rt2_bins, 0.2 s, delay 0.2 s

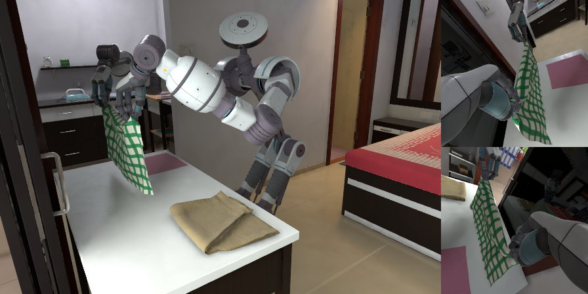R 821 -131 1183, 5 5 -100, 67 74 7, 0, tips 21 53 151, 31 68 154, 6 68 153. L 823 267 1182, 3 -8 -100, -41 91 -8, 0, tips 23 -51 151, 31 -70 154, 6 -67 152. Base. Camera 1135 1309 1394, -51 -80 -30, -84 55 -3

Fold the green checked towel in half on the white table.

0 133 128 118 128 128 128 255 128 128 128 128 128 128 128 128 128 133 128 119 128 128 128 255 128 128 128 128 128 128 128 128 128 128 128 128
